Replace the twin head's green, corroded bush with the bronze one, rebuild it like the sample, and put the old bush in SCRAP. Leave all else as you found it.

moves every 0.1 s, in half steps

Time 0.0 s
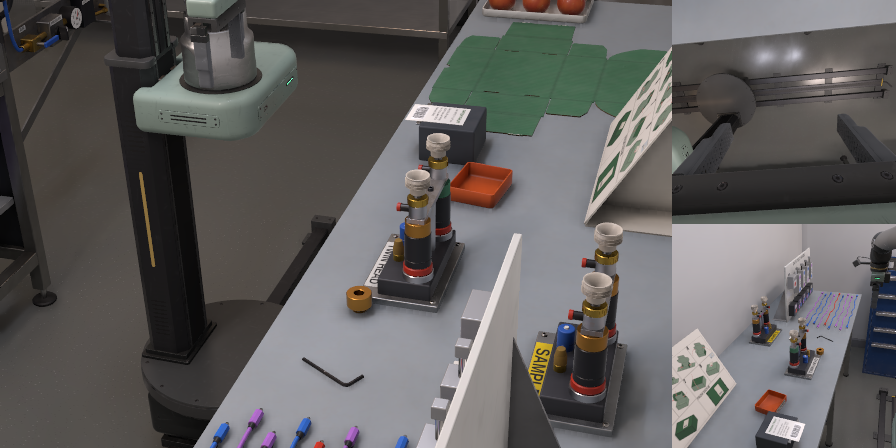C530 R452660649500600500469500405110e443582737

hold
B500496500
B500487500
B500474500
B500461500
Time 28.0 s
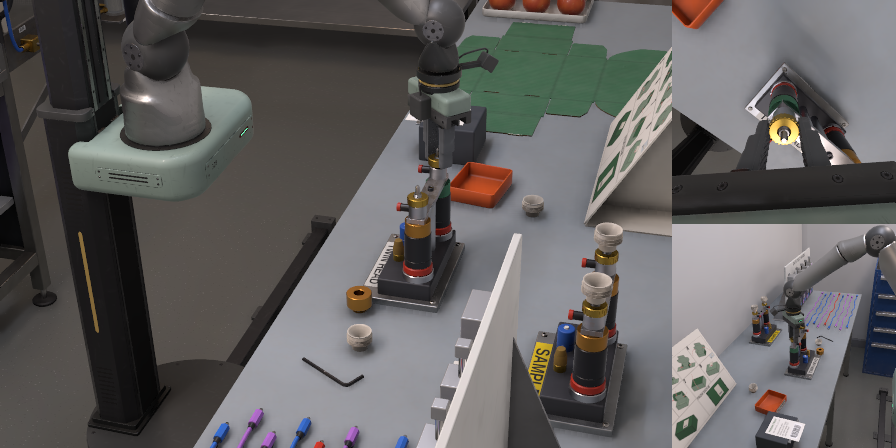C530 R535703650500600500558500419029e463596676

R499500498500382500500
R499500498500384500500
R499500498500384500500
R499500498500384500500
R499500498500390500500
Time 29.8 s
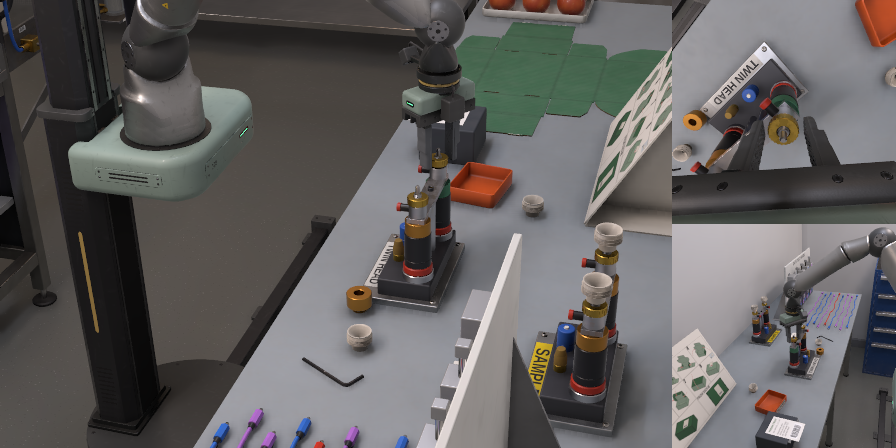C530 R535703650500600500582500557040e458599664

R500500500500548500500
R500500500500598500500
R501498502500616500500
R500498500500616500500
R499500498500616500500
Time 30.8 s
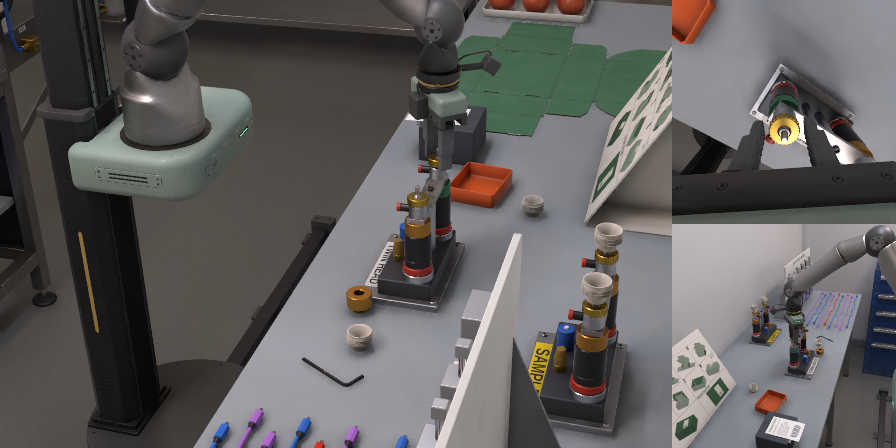C530 R535703650500600500525500403040e464595679

R500500500500616500500
R500500500500616500500
R501500502500618500500
R500500500500616500500
R500500500500616500500
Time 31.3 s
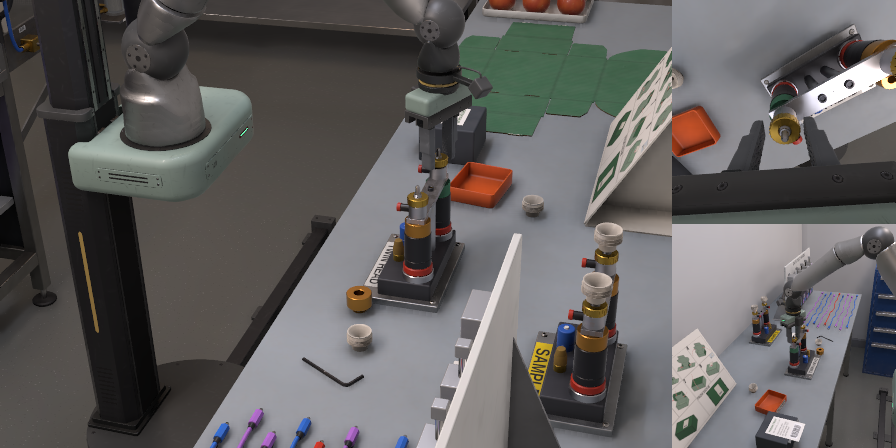C530 R535703650500600500424500435040e468595686

R500500500500616500500
R500500500500616500500
R500500500500618500500
R500500500500616500500
R500500500500616500500
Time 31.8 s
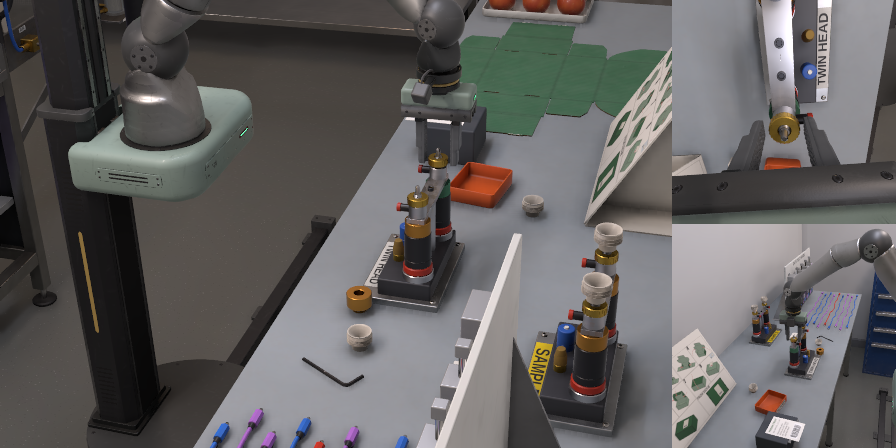C530 R535703650500600500408500539040e472596694

R498500501500618500500
R500500500500612500500
R500500500500582500500
R500500500500550500460
R500502500500524500500
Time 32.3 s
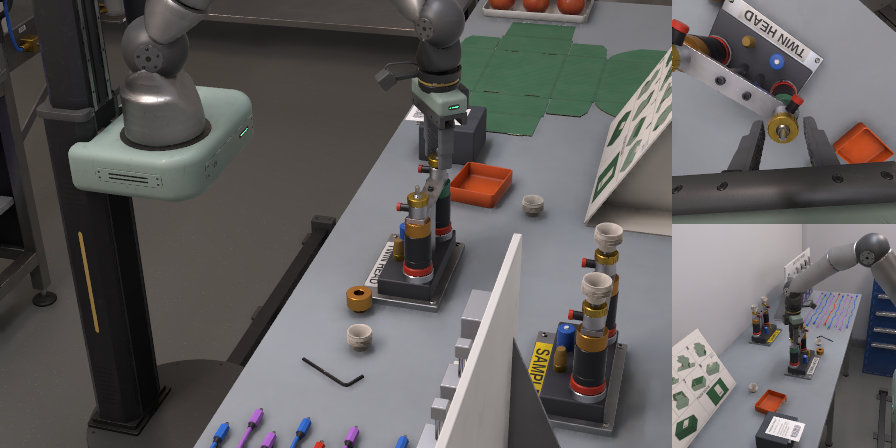C530 R535702650500600500469500595040e475598700

hold
hold
R500502500500490500500
R500502500500450500500
R500502500500406500500
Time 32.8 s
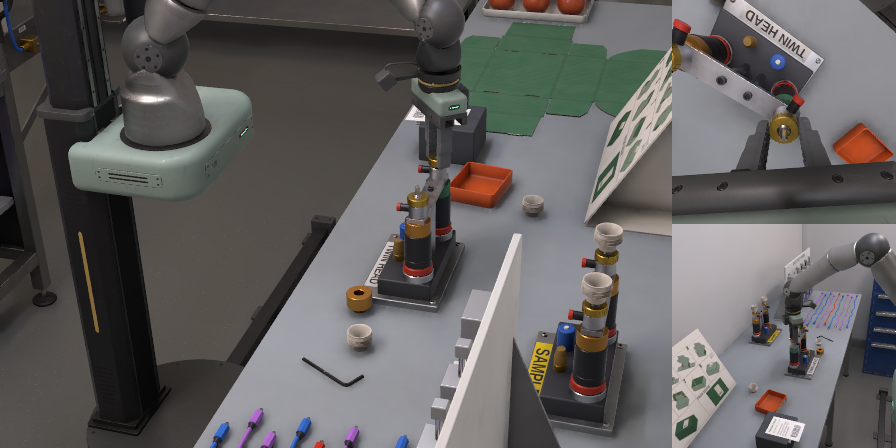C530 R535702650500600500458500591029e474597699

R500502500500386500500
R500502500500382500500
R500502500500382500500
R500500500500382500500
R500500500500382500500
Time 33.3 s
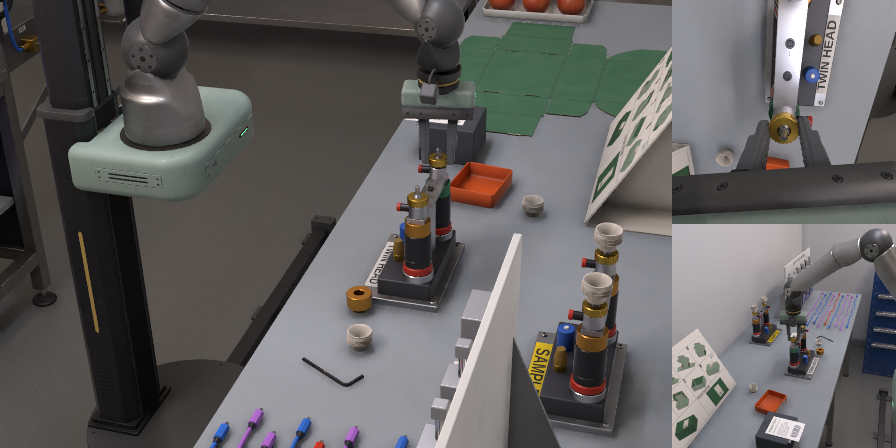C530 R535702650500600500400500504029e470596691

R500502500500382500500
R500502500500382500500
R500502500500384500500
R500502500500384500500
R501502502500382500500
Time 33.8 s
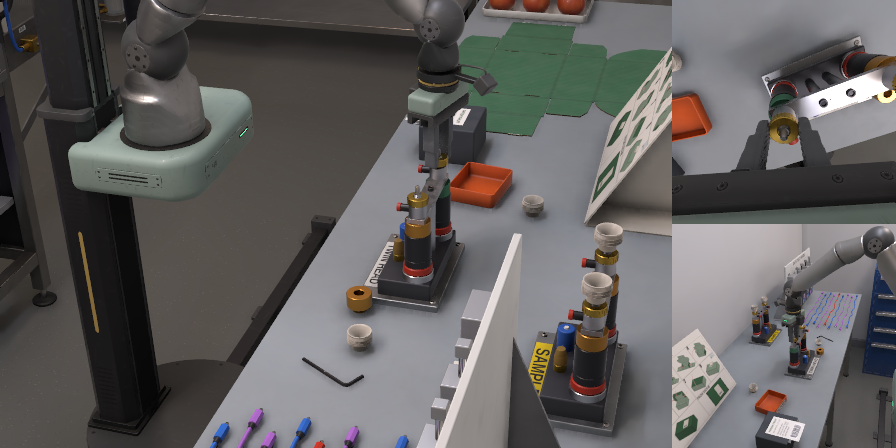C530 R535702650500600500453500412029e466595684

R501502502500382500500
R501502502500384500500
R501502502500384500500
R501502502500382500500
R501502502500382500500
